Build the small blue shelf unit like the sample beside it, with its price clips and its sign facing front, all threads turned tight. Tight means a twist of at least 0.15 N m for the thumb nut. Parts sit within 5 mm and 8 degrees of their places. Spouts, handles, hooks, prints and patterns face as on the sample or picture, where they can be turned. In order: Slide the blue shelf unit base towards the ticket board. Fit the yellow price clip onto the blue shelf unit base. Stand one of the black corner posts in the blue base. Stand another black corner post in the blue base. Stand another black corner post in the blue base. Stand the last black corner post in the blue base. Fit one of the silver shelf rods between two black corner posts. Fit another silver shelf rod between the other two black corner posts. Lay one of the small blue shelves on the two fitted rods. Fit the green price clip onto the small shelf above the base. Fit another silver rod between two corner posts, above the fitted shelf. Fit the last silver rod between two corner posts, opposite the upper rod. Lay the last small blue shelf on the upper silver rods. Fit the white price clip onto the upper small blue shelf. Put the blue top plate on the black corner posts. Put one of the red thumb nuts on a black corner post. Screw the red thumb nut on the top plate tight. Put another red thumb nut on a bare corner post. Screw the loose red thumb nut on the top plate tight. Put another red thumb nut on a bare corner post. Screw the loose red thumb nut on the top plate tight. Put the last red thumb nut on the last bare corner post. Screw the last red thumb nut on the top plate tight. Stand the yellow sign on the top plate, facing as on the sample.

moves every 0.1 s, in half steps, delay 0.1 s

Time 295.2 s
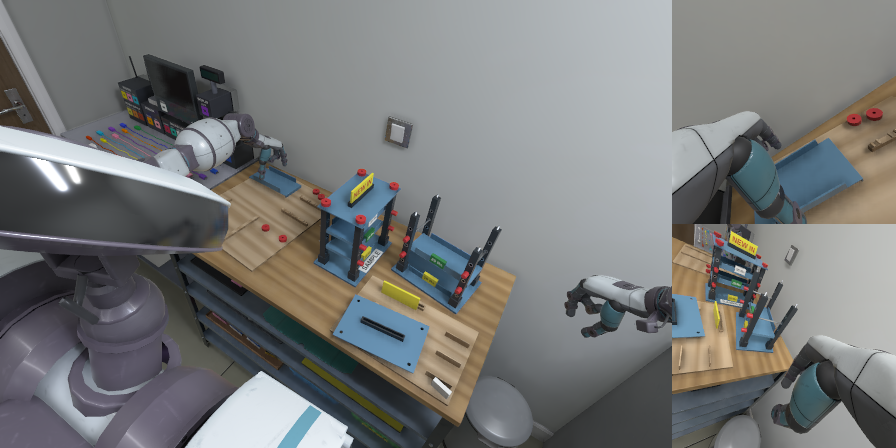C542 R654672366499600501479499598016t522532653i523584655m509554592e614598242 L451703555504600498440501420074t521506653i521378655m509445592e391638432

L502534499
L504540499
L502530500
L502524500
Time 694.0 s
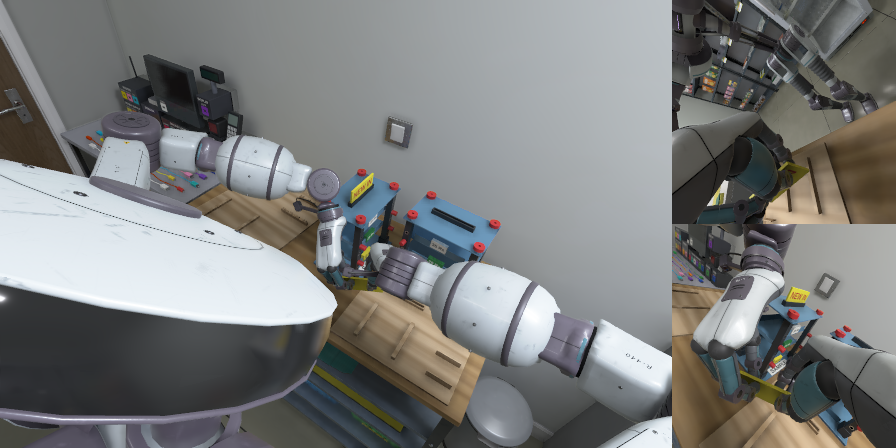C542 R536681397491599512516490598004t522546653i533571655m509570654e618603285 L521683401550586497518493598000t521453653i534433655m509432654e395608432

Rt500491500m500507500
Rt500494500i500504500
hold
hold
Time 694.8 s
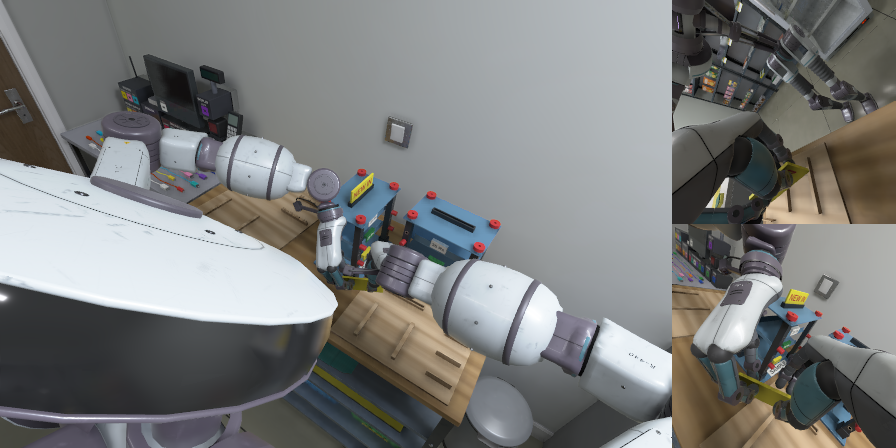C542 R537678397491599512516490598020t522538653i534578655m509578654e618602285 L521683401550586497518493598000t521453653i534433655m509432654e395608432

R506450493
R505454495e500462492
R503460497e499464494
R500476498
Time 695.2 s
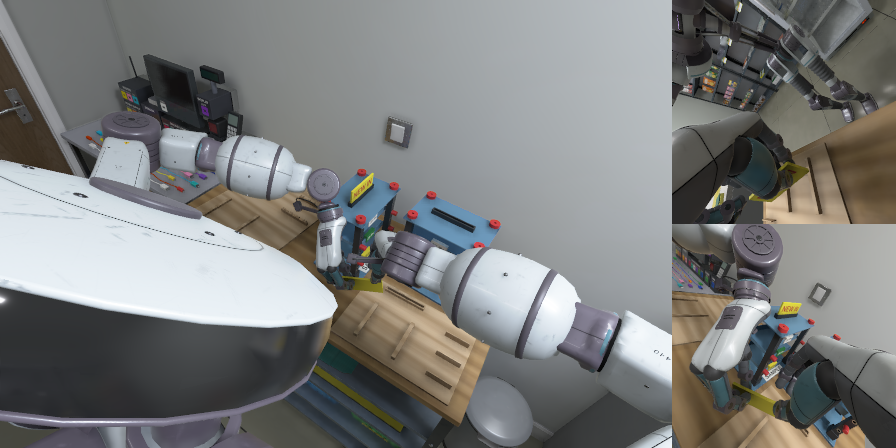C542 R538668396491599512516490598019t522539653i534578655m509578654e619595282 L521683401550586497518493598000t521453653i534433655m509432654e395608432

hold
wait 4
R500500500
Lt504478492i496513495
hold
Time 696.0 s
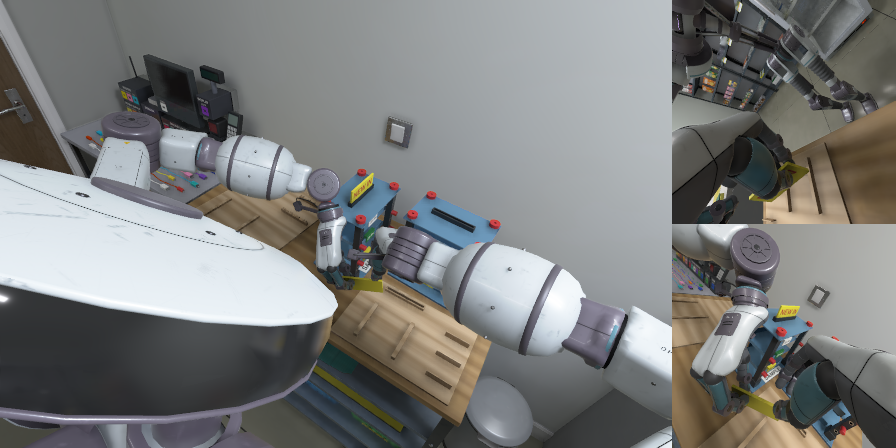C542 R538666396491599512516490598019t522539653i534578655m509578654e619592282 L521683401550586497518493598000t521453653i534433655m509432654e395608432

hold
R531502489498498500500
R563504478499496498500
R587506470499494498500e521488421
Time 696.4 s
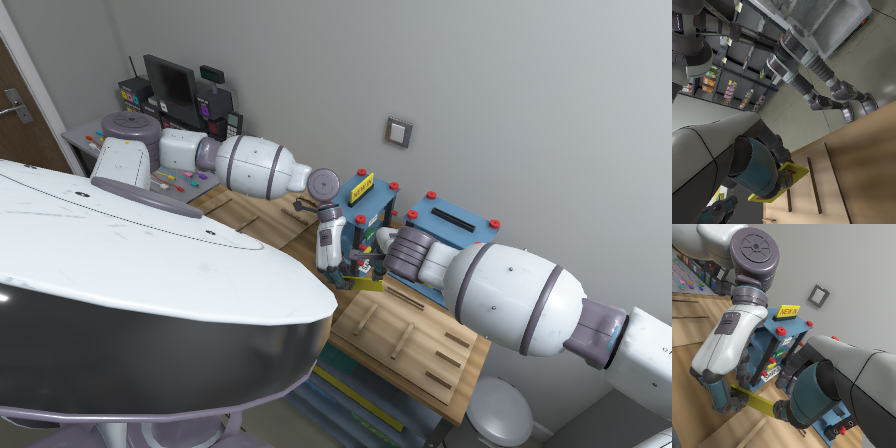C542 R540667395491599511516490598019t522539653i534578655m509578654e619592280 L521683401550586497518493598000t521453653i533433655m509432654e395608432

R597506464497492497500e518484416
R601506465497492497500e517484413
R599508464497492497500e511488418
R599508466497492497500e508488424
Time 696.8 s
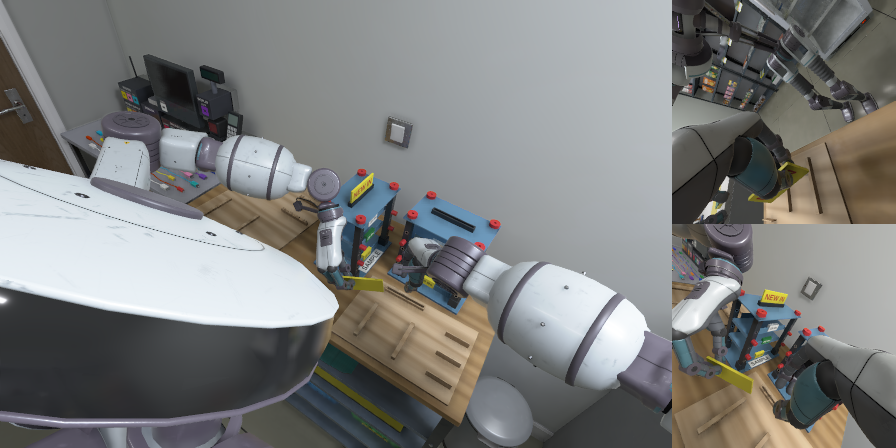C542 R560668388493599509510491599019t522539653i534578655m509578654e623590262 L521682401550586497518493598000t521453653i533433655m509432654e395608432

R601504466497492497500e505486429
R599510464497492497500e503492435
R601508465497492497500e500492438
R601508465497492497500e499496444
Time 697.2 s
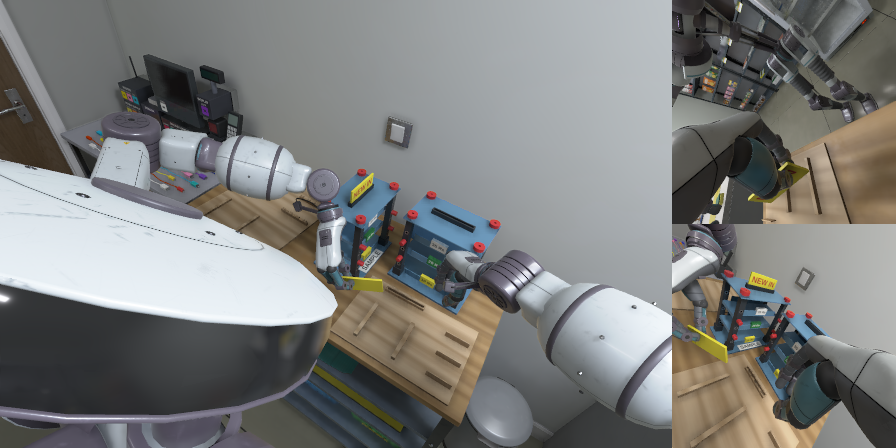C542 R581670380495600507504493600019t522539653i534578655m509578654e625588247 L521683401550586497518493598000t521453653i533433655m509432654e394608432

R601508466497492497500e500502451
R599510466497492497500e500512457
R601506466497492495500e499514461
R601506465497492495500e499514463
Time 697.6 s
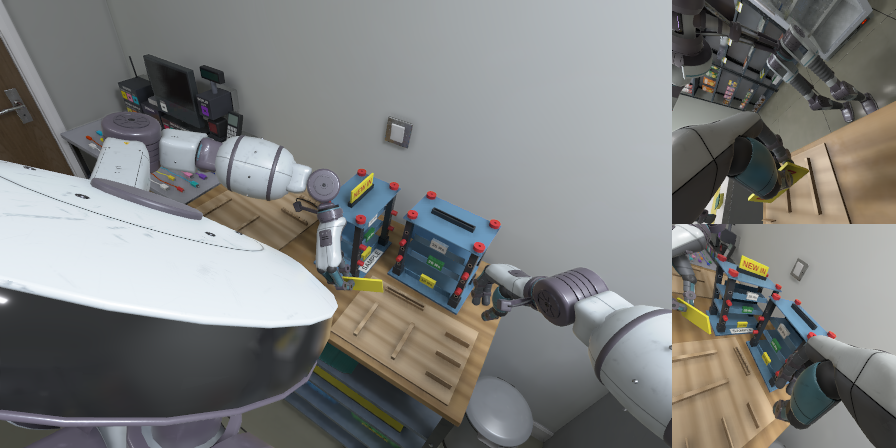C542 R603672373496600504498496600019t522539653i534578655m509578654e625588235 L521683401550587497518493598000t521453653i533433655m509432654e395608432

R599510464497492497500e499518469
R599508464497490497500e499520471
R597506466497490495500e499520479
R585506471497494495500e499518485
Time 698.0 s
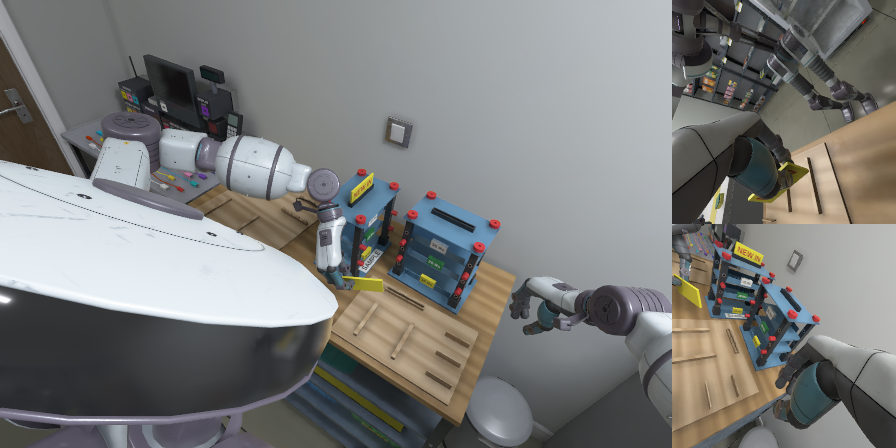C542 R625673365498600502491498600019t522539653i534578655m509578654e624592228 L521682401550586497518493598000t521453653i533433655m509432654e394608432

R565508477497496497500e500514492
R538502488
hold
hold
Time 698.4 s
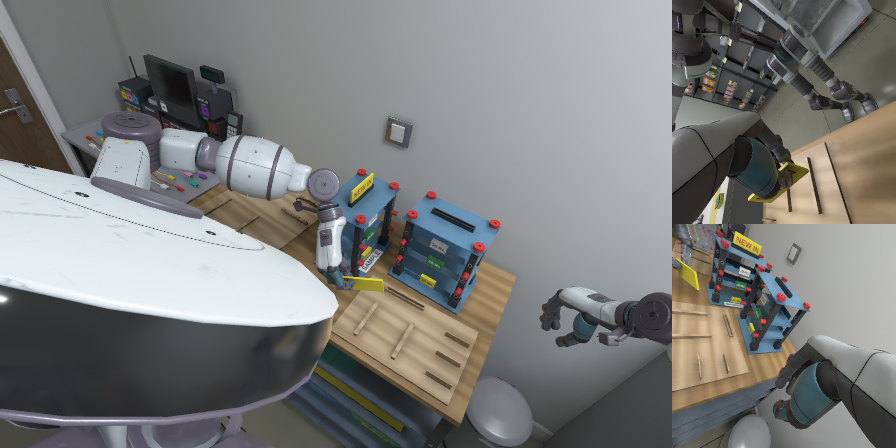C542 R639674360500600501487499599019t522539653i534578655m509578654e624595226 L521683401550586497518493598000t521453653i533433655m509432654e395608432

hold
hold
hold
hold
L508488502498490500500
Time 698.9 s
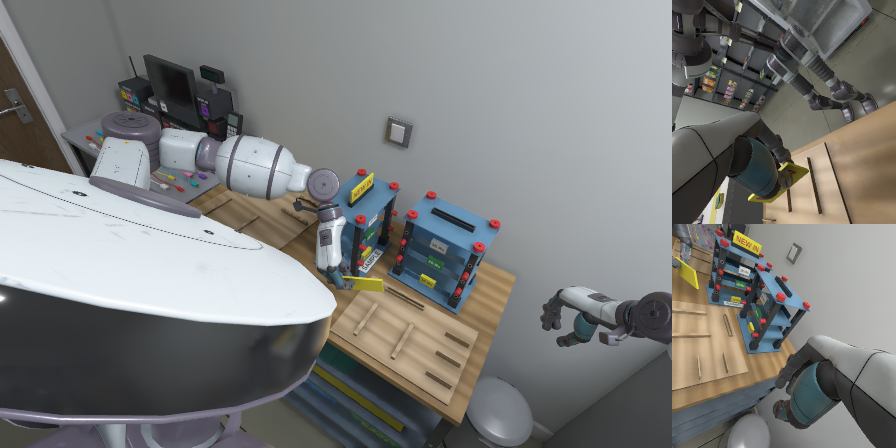C542 R639674360500600500487500599019t522539653i534578655m509578654e624595226 L521683401550586497518493598000t521453653i533433655m509432654e395608432

L518474502496478499500
L524466504496470499500
L528462505496464499500
L528460505496462499500
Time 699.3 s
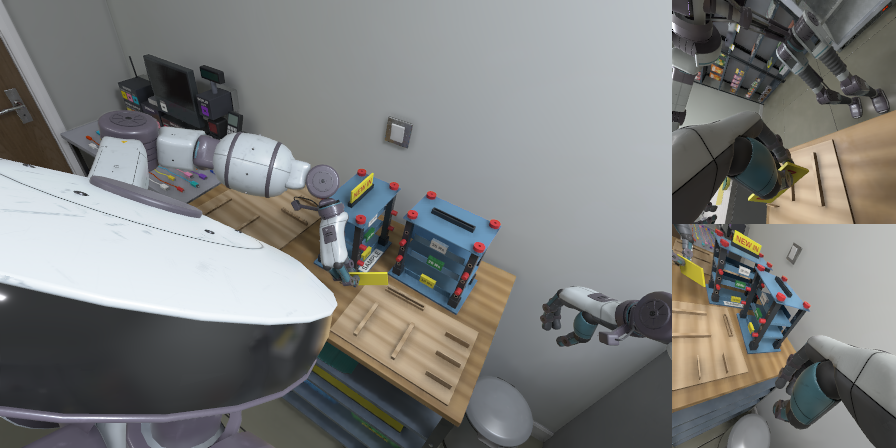C542 R639674360500600500487500599019t522539653i534578655m509578654e624595226 L524678402550586502505495600000t521453653i533433655m509432654e393607432

L528460503496464499500
L528462503496464499500e494480499
L530462505496462499500e498478500
L530460505497462497500e496480499
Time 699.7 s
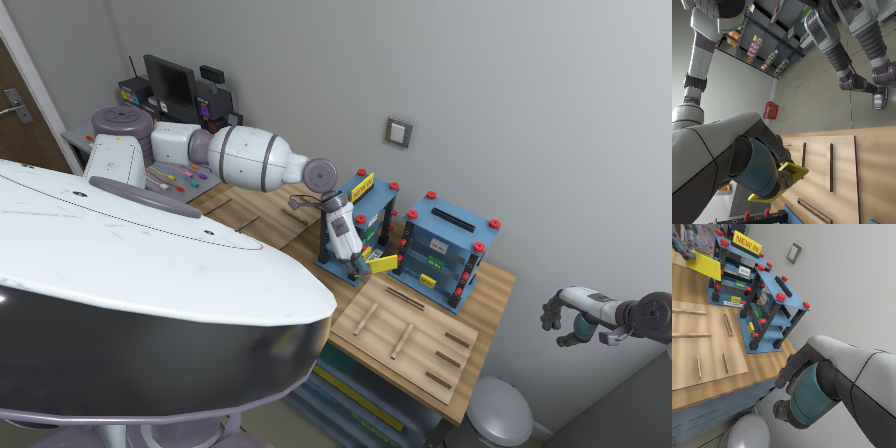C542 R639674360500600500487500599019t522539653i534578655m509578654e624595226 L530670403548587513477498597000t521453653i533433655m509432654e392604431

L530460505495462497500e498480500
L530460503496462499500
L530460505496464499500
L530462503496464499500t503479493i497514494m499509496
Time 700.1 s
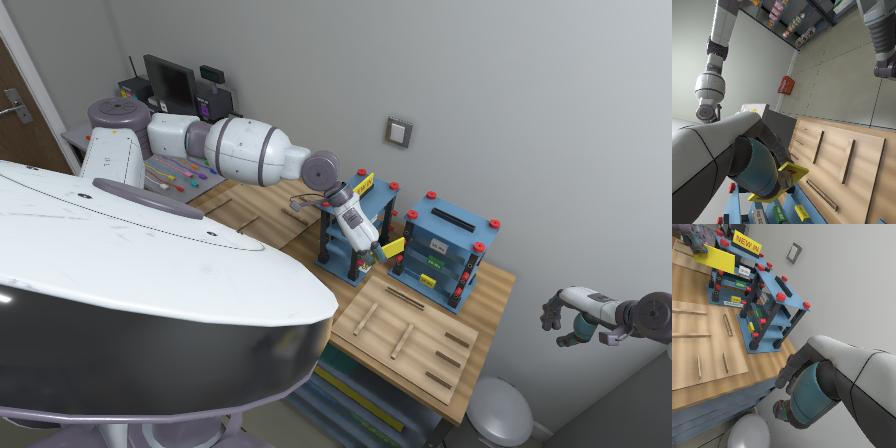C542 R639674360500600500487500599019t522539653i534578655m509578654e624596226 L536661405543587523451501587000t521453653i533433655m509432654e393599432

L530462505496462499500
L532460506497462497500
L532460506497462497500
L532464506496462499500
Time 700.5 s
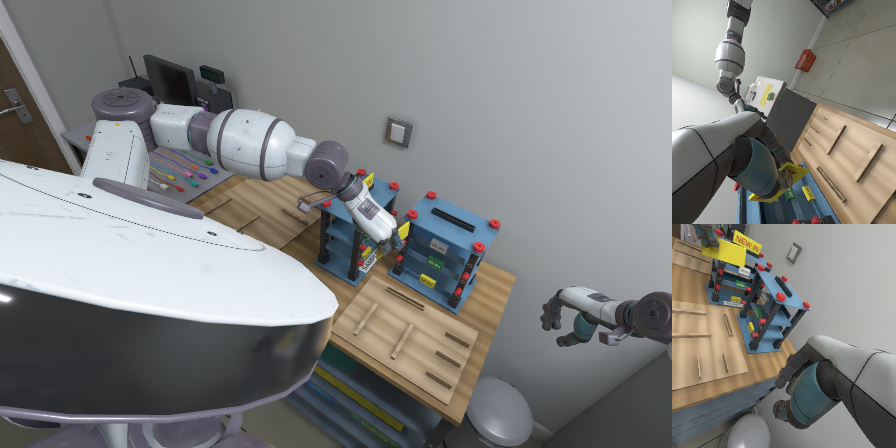C542 R639674360500600500487500599019t522539653i534578655m509578654e624596226 L543653406536588531429504570000t521453653i533433655m509432654e397595433

L533468508496462499500e537474507
L536470511496462499500
L540472512496462499500
L542478512496462499500
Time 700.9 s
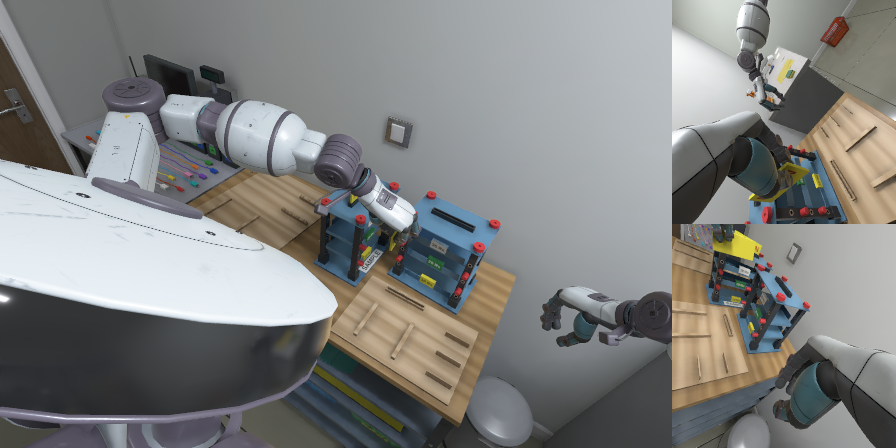C542 R639674360500600500487500599019t522539653i534578655m509578654e624595226 L549646408527589537412506548000t521453653i533433655m509432654e405590434

L544480515498462500500
L545484517498462500500
L547488517498462500500
L547492519496462499500e571484503
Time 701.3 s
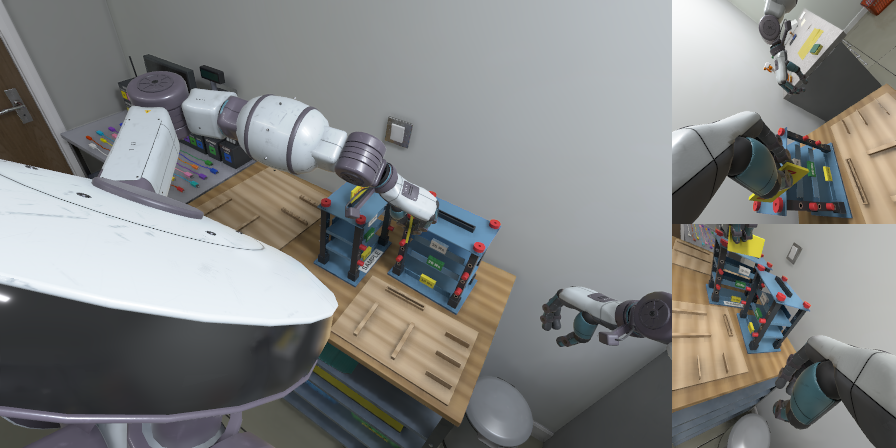C542 R639674360500600500487500599019t522539653i534578655m509578654e624595226 L558641411516590540403508521000t521453653i533433655m509432654e418587436

L549494520496462499500e574486501
L550494522498462500500e574484499
L550498522498464500500
L550494522498464500500
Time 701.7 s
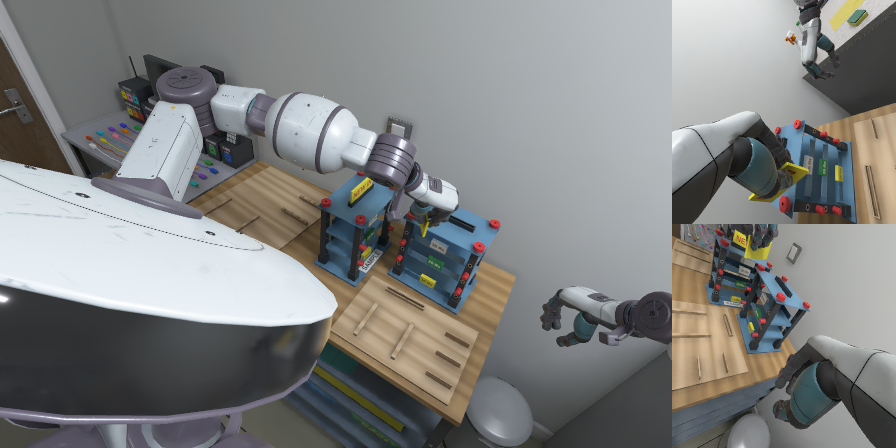C542 R639674360500600500487500599019t522539653i534578655m509578654e624595226 L568640416505591540401508493000t521453653i533433655m509432654e433584437

L550498522498462500500
L550496522498462500500
L551496520498462500500e580486484
L550496522498462500500e581482480
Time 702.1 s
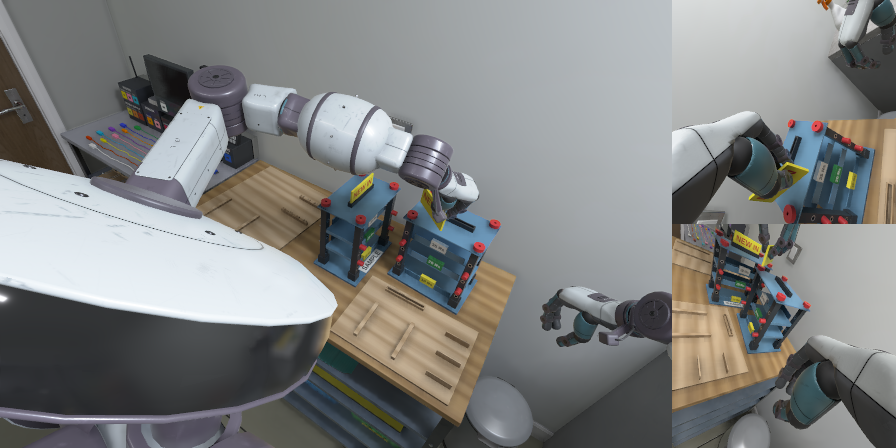C542 R639674360500600500487500599019t522539653i534578655m509578654e624595226 L579639421495593538406508466000t521453653i533433655m509432654e450582435

L550494522496462499500
L550498522496464501500
L550496522498464501500
L550502524498462500500
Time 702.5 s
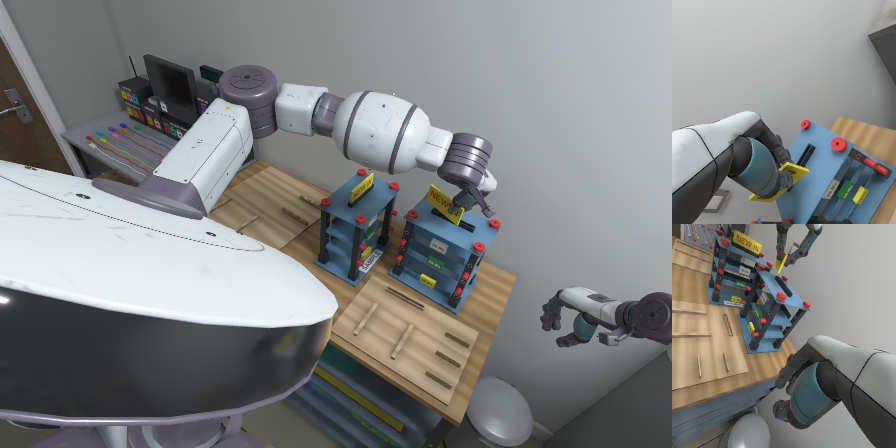C542 R639674360500600500487500599019t522539653i534578655m509578654e624595226 L589638425485594531419507441000t521453653i533433655m509432654e466580431

L548510522498464500500
L539524518498472500500e561508476
L528534513500480500500
L513526507500488500500
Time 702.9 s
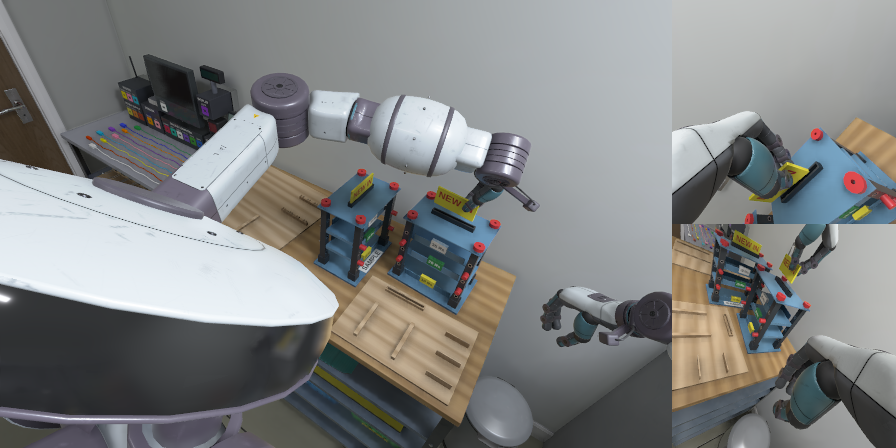C542 R639674360500600500487500599019t522539653i534578655m509578654e624595226 L599640429478595524437505423000t521453653i533433655m509432654e482581425

hold
hold
hold
hold
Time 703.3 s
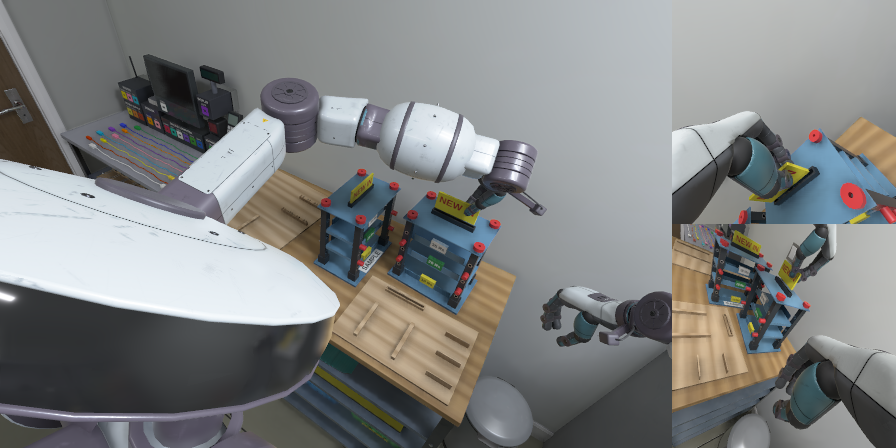C542 R639674360500600500487500599019t522539653i534578655m509578654e624596226 L600643430477595523441505419000t521453653i533433655m509432654e485583424

hold
hold
hold
hold
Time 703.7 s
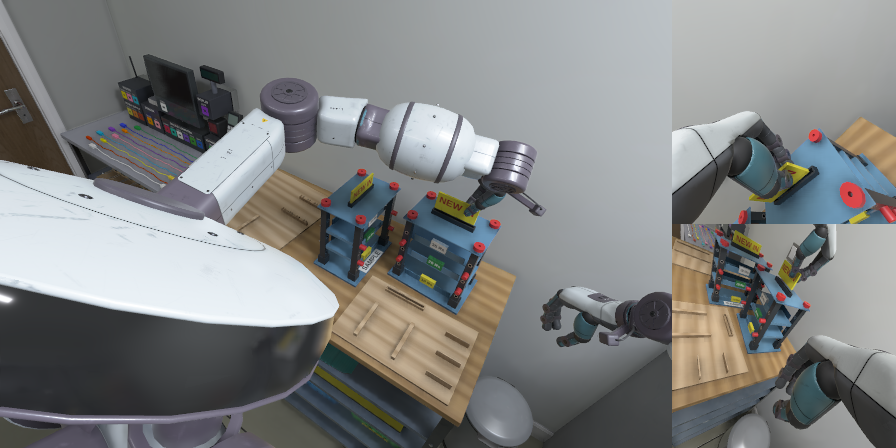C542 R639674360500600500487500599019t522539653i534578655m509578654e624596226 L600643430477595523441505419000t521453653i533433655m509432654e485583424

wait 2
L501508502
L503516505500500502500
L503522503
L502520500
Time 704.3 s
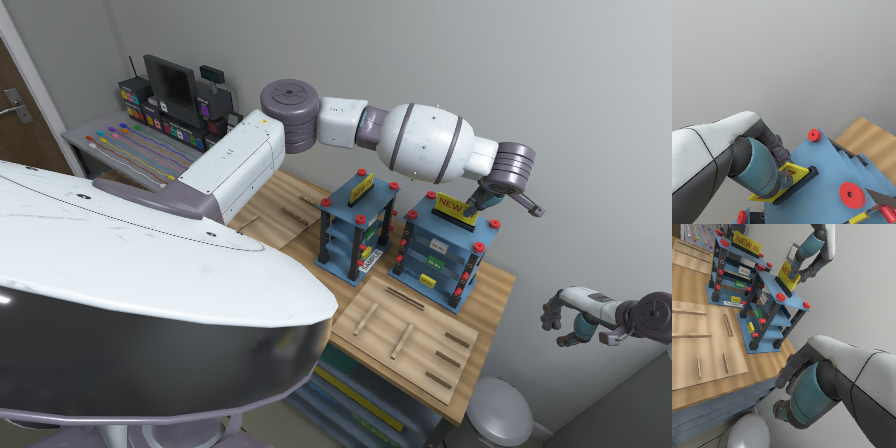C542 R639674360500600500487500599019t522539653i534578655m509578654e624596226 L600644431477595523441505419000t521453653i533433655m509432654e485584424

L500520500
L498518501
L498514501
hold
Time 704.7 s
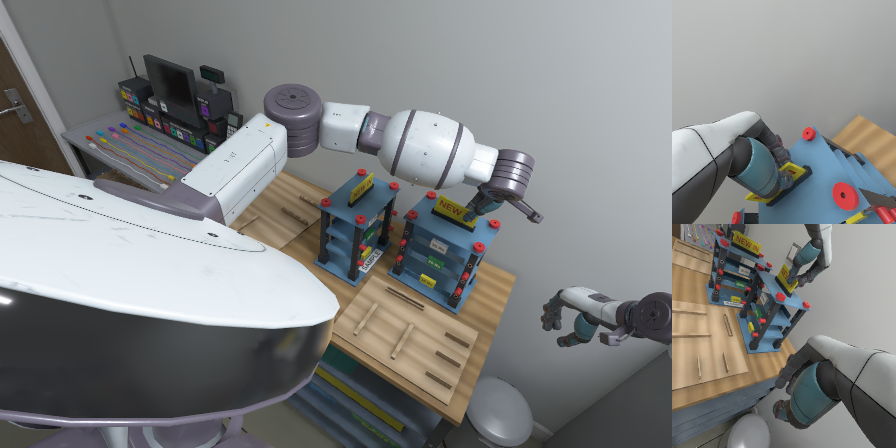C542 R639674360500600500488500599019t522539653i534578655m509578654e624596226 L601648430476594523441504419000t521453653i533433655m509432654e486586424

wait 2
L497502503
L497498503
L497498505497500497500
L494500507494500492500
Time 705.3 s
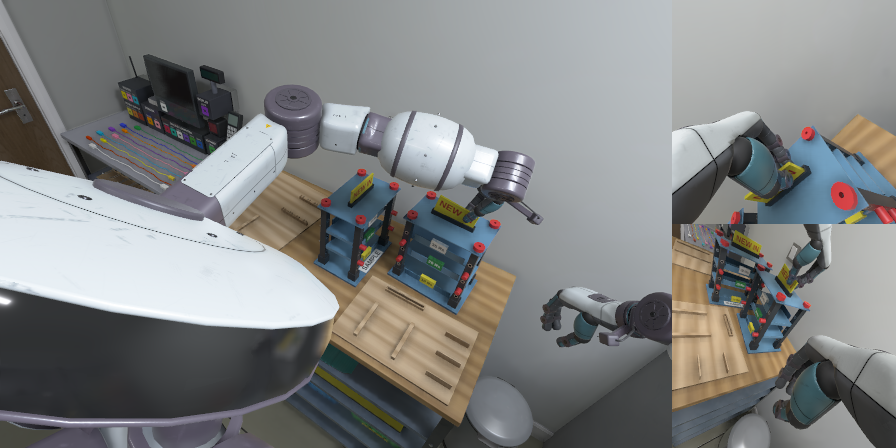C542 R639674360500600500487500599019t522539653i534578655m509578654e624596226 L601648430476594523441504419000t521453653i532433655m509432654e486586424

L492502506492500490500
L490504508490500489500e472504514
L492506508492498490500
L494506507494498492500
